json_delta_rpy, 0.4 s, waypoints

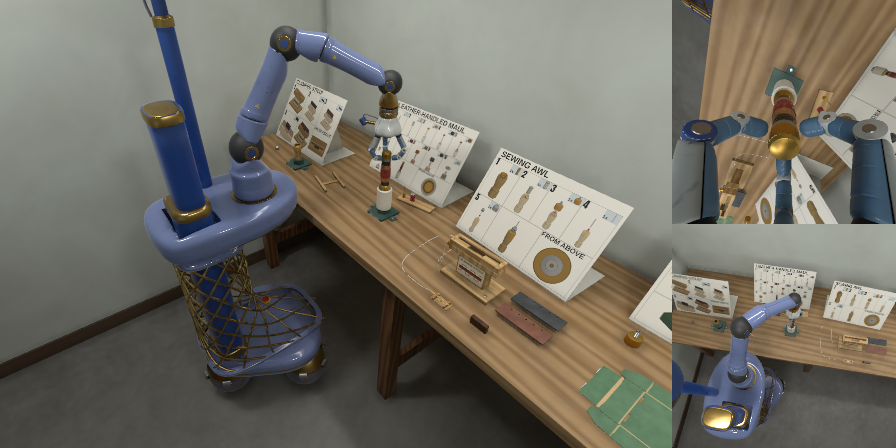R 454 -238 1028, 1 0 -100, 99 -11 1, 39, tips 0 -27 132, 24 13 132, -24 14 132. Base. Camera -375 -1141 1659, 45 66 -60, 82 -58 -3

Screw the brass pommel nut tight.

{"arm": {"position": {"x": 0.0, "y": -0.5, "z": -0.2}, "rotation": {"roll": 0.0, "pitch": 0.0, "yaw": -0.3}, "grip": 0.21, "thumb": {"thumb_x": 0.0, "thumb_y": 5.0, "thumb_z": 0.0}, "index": {"index_x": -4.0, "index_y": -2.0, "index_z": 0.0}, "middle": {"middle_x": 4.1, "middle_y": -2.1, "middle_z": 0.0}}, "base": {"forward": 0.2, "left": 0.4, "turn_left": 0.0}}
